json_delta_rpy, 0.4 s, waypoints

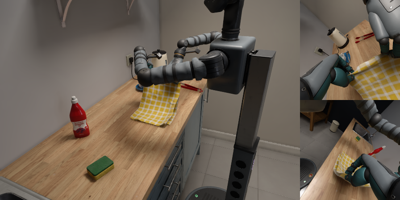R 337 -36 180, 0 3 -100, -6 100 3, 0, tips 16 35 125, 22 49 125, 8 50 127, -13 48 122, -28 49 109. L 503 -1 181, 1 -2 -100, -33 94 -2, 0, tips 14 -35 124, 21 -50 125, 2 -49 126, -13 -47 122, -28 -49 109. Camera -202 962 639, 53 -72 -45, -82 -58 -4

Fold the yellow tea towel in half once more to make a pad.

{"right": {"position": {"x": 11.0, "y": -54.1, "z": -56.4}, "rotation": {"roll": -0.2, "pitch": 0.0, "yaw": -0.1}, "grip": 0.01, "thumb": {"thumb_x": 4.2, "thumb_y": 37.2, "thumb_z": -18.3}, "index": {"index_x": -3.4, "index_y": -20.0, "index_z": -9.7}, "middle": {"middle_x": -2.8, "middle_y": -12.7, "middle_z": -6.7}, "ring": {"ring_x": 0.3, "ring_y": -1.3, "ring_z": -0.6}, "little": {"little_x": 0.1, "little_y": 0.0, "little_z": 0.0}}, "left": {"position": {"x": 11.5, "y": -54.1, "z": -56.3}, "rotation": {"roll": -0.1, "pitch": -0.2, "yaw": 0.0}, "thumb": {"thumb_x": 5.3, "thumb_y": -34.9, "thumb_z": -17.3}, "index": {"index_x": -2.4, "index_y": 21.5, "index_z": -11.1}, "middle": {"middle_x": 3.5, "middle_y": 11.2, "middle_z": -6.0}, "ring": {"ring_x": 0.1, "ring_y": -0.6, "ring_z": -0.1}}}
